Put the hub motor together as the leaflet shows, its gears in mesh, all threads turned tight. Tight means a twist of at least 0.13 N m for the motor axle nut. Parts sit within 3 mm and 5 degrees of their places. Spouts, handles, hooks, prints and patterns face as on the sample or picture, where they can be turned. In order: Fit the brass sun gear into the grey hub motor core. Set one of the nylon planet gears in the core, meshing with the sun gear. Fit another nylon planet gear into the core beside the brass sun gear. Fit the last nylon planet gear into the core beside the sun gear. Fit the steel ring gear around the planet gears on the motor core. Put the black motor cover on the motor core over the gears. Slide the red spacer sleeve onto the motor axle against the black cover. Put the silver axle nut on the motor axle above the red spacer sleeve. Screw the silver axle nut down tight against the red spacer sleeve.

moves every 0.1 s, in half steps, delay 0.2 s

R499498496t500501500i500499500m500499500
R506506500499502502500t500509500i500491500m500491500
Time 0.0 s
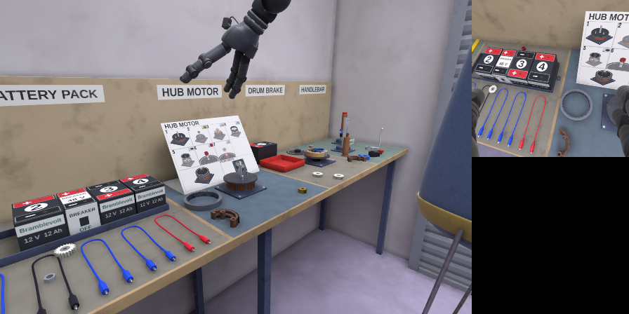C514 R486492439438574528559519578152t500408677i515590678m485590678e625404473

R521520509498506507500t500512500i500488500m500488500
R533530516492512510500t500511500i500489500m500489500
R536534519489516511500t500509499i500490499m500490499
R538536519486516510500t500507500i500489500m500489500
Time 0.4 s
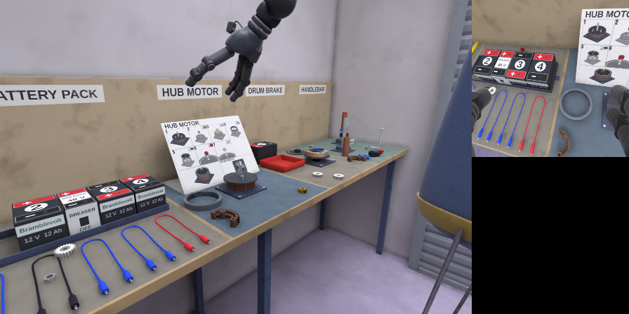C514 R489494440437572529561523576139t500418677i515580679m485580679e627406474

R536536519486516508500t500506500i500489500m500489500
R536534517485516506500t500506500i500489500m500489500
R535534515485518506500t500507500i500489500m500489500
R536534517485518506500t500507500i500489500m500489500
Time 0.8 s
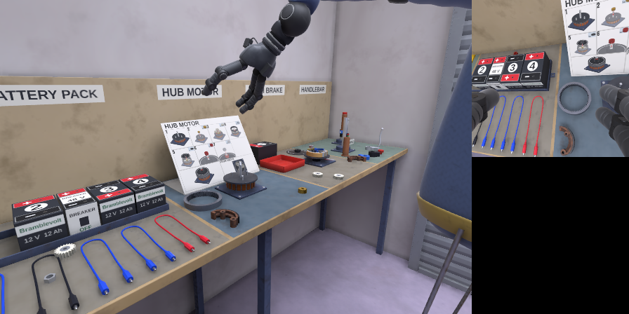C514 R497502445435570529567535565118t500427677i515567678m485567678e636415481

R536534519485516506500t500508500i500489500m500489500
R536536519485516506500t500508500i500489500m500489500e548540522
R536536519485518506500t500509500i500489500m500489500
R536534517485518506500t500509500i500488500m500488500
